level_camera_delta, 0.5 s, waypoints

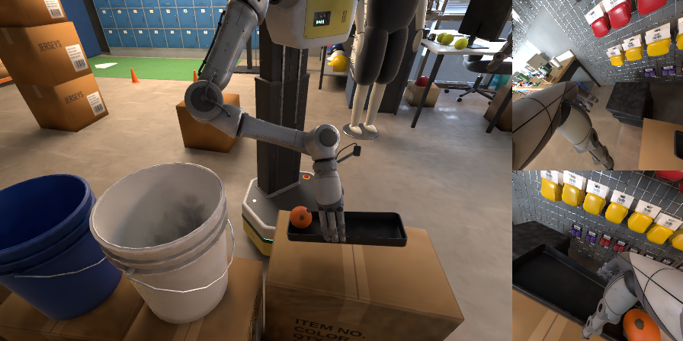R 216 527 470, 27 96 -7, -23 -1 -97, 95, tips 9 -7 134, 24 105 137, 7 104 136, -11 104 132. L 504 134 479, 0 100 0, -54 0 84, 104, tips 9 10 133, 25 -112 135, 6 -113 135, -11 -113 131. Camera 1231, -1 59 81, 100 2 0

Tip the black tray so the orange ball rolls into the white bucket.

R464383464498508490485t497538502i499485502m500487499r501494500 L500500500500500500500
